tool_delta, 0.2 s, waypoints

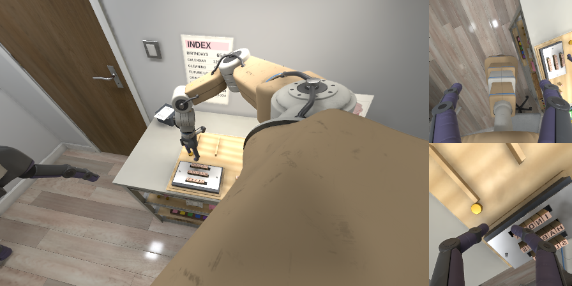R -106 614 439, 0 100 0, 62 0 -78, 37, tips 0 -28 146, 0 25 147. L -287 288 87, 0 100 0, 50 0 87, 126, tips 0 75 146, 0 -74 147. Base. Head -60 50. Camera 697, 0 77 64, 100 0 0

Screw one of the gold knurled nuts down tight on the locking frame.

R505484500500500482483t500504499i500490497 L500500500 B500500500 E501500
